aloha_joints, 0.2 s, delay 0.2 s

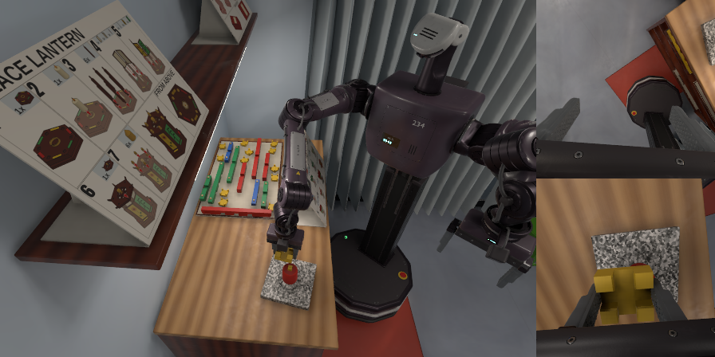R joints 97 11 -117 61 -72 19 113, 581 -114 946, -1 0 -100, -47 89 0, 57. L joints 158 37 -148 94 -83 48 124, 459 307 1233, 0 1 -100, 0 -100 -1, 110. Torso joints 769. Base. Camera 981 235 1806, -50 -52 -69, -70 71 -3
[2.753, 0.641, -2.583, 1.649, -1.445, 0.834, 2.157, 1.00, 1.701, 0.198, -2.034, 1.065, -1.263, 0.326, 1.971, 0.52, 0.769, 0.000, 0.000, 0.000]

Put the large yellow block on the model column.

[2.753, 0.640, -2.581, 1.650, -1.445, 0.834, 2.159, 1.00, 1.667, 0.076, -2.042, 0.920, -1.265, 0.357, 1.945, 0.43, 0.769, 0.000, 0.000, 0.000]
